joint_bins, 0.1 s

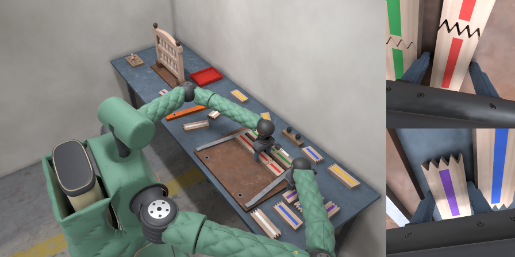R joints 85 51 -97 107 -96 81 -127, 751 -248 759, 0 0 -100, 7 -100 0, 54. L joints 81 30 -88 100 81 -88 -16, 764 18 776, 0 0 -100, -100 -5 0, 71. Torso joints 539. Camera -50 -843 2068, 32 66 -68, 88 -48 -6

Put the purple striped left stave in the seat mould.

128 128 128 128 128 128 128 94 128 128 128 128 128 128 128 198 128
